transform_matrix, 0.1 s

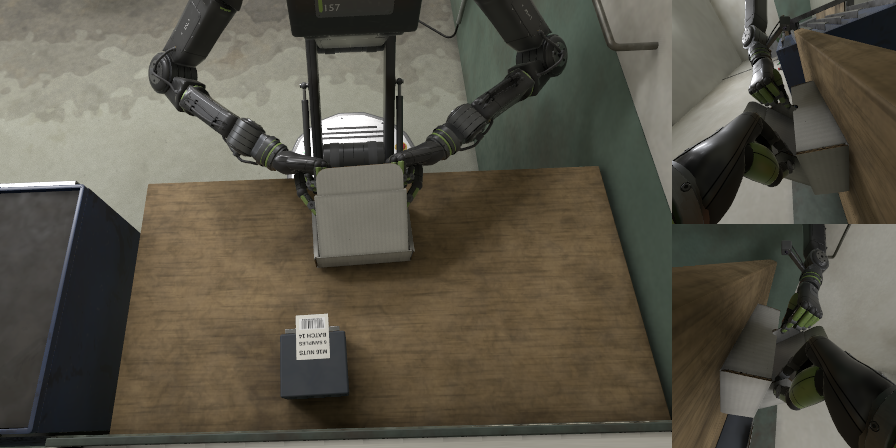R 494 -75 934, 91 29 -28, -24 95 22, 0, tips 13 31 124, 18 44 123, 7 45 63, -10 43 56, -22 42 51. L 489 68 935, 93 -25 -27, 19 95 -25, 0, tips 14 -32 124, 18 -46 124, 6 -45 63, -10 -43 56, -22 -42 51. Base. Camera 888 -31 1774, -39 -3 -92, 2 100 -4
right matrix: -0.330 -0.237 0.914 0.494 0.134 0.946 0.294 -0.075 -0.934 0.219 -0.280 0.934; gripper: 0.000; thumb: 0.013 0.031 0.124; index: 0.018 0.044 0.123; middle: 0.007 0.045 0.063; ring: -0.010 0.043 0.056; little: -0.022 0.042 0.051
left matrix: -0.321 0.186 0.928 0.489 -0.182 0.950 -0.254 0.068 -0.929 -0.250 -0.271 0.935; gripper: 0.000; thumb: 0.014 -0.032 0.124; index: 0.018 -0.046 0.124; middle: 0.006 -0.045 0.063; ring: -0.010 -0.043 0.056; little: -0.022 -0.042 0.051
base: 0.000 0.000 0.000

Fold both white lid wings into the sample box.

right matrix: -0.341 -0.244 0.908 0.495 0.131 0.944 0.303 -0.074 -0.931 0.222 -0.289 0.931; thumb: 0.015 0.036 0.123; index: 0.018 0.040 0.121; little: -0.021 0.041 0.052
left matrix: -0.328 0.190 0.925 0.490 -0.178 0.950 -0.258 0.067 -0.928 -0.249 -0.277 0.933; thumb: 0.019 -0.050 0.118; index: 0.021 -0.031 0.116; ring: -0.011 -0.043 0.056; little: -0.021 -0.041 0.051
